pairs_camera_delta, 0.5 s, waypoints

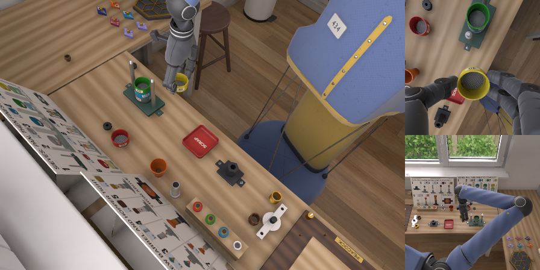R -73 -166 903, -11 51 85, 40 -76 51, 47, tips 0 -36 177, 15 34 178, -15 35 178. Base. Camera 1621, 11 -51 -85

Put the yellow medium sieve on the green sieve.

position x=-89 y=-56 z=-11 rotation rx=+0.3 ry=+0.2 rz=+0.0 grip=-15 thumb thumb_x=+0 thumb_y=+12 thumb_z=-3 index index_x=+0 index_y=-9 index_z=-2 middle middle_x=+0 middle_y=-10 middle_z=-2
